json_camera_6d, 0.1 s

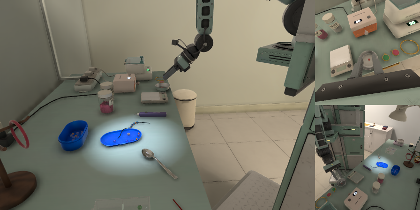R 40 -136 945, -71 60 37, 10 -43 90, 26. Camera 1016, -1 -90 -44
{"arm": {"position": [0.040, -0.136, 0.945], "rotation": [-0.701, -0.668, -0.249, 0.097, -0.435, 0.895], "gripper": 0.026}}

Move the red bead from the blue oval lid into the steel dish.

{"arm": {"position": [0.056, -0.174, 0.925], "rotation": [-0.702, -0.668, -0.248, 0.096, -0.434, 0.896], "gripper": 0.050}}
